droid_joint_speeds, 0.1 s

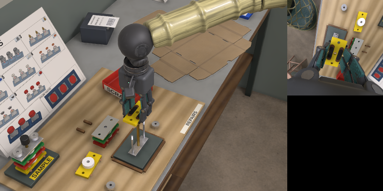R joints 127 22 70 101 -58 -80 -38, 666 49 974, 0 0 -100, 95 32 0, 41. Torso joints 435. Camera 46 577 1774, 55 -49 -68, -67 -74 -1

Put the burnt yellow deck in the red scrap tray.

[-0.11, 0.06, -0.08, -0.36, -0.08, -0.15, -0.23, 0.70, 0.010]
